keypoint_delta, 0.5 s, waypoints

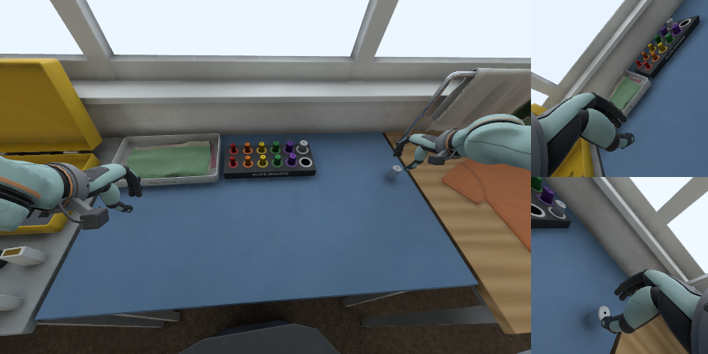R 405 408 384, -1 100 5, -14 -5 99, 40, tips 12 13 104, 18 66 106, 4 65 106. L -248 343 201, 0 100 0, -4 0 -100, 20, tips 13 -23 105, 18 -55 105, 3 -56 105. Base. Head -8 38. Camera 492, 3 79 61, 100 -3 0

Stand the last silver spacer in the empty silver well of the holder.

R505540499502501496500501505t500500501i500500500m500500500 L499500500501500496500501505t500500500m500500500 B500500500 E499500
